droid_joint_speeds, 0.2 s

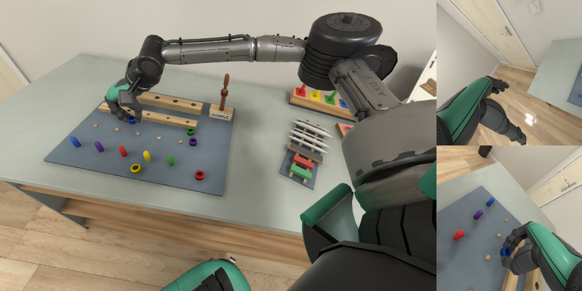R joints 112 39 -107 95 83 -42 10, 603 -67 850, 9 -9 -99, 65 76 -1, 15, tips 15 31 124, 24 62 125, 6 61 125, -10 42 56, -22 42 51. L joints 147 48 -77 81 83 -115 44, 485 288 1289, 0 0 -100, -95 -30 0, 96, tips 15 12 123, 21 -106 124, 4 -106 125, -13 -107 122, -28 -104 102. Torso joints 170. Base. Head -32 39. Camera 166 -46 1207, 50 -42 -76, -52 -84 12

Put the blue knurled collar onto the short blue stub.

[0.23, 0.03, 0.19, 0.02, 0.27, -0.31, -0.12, 1.00, 0.000, 0.000, 0.000, 0.000, 0.000, 0.000, 0.000, 0.000, 0.000, 0.000, 0.000, 0.000, 0.000, 0.000, 0.000, 0.02, -0.01, 0.01, -0.01, 0.00, -0.01, -0.01, 0.00, 0.000, 0.000, 0.000, 0.000, 0.000, 0.000, 0.000, 0.000, 0.000, 0.000, 0.000, 0.000, 0.000, 0.000, 0.000, -0.004, 0.000, 0.000, 0.00, 0.00, 0.00]
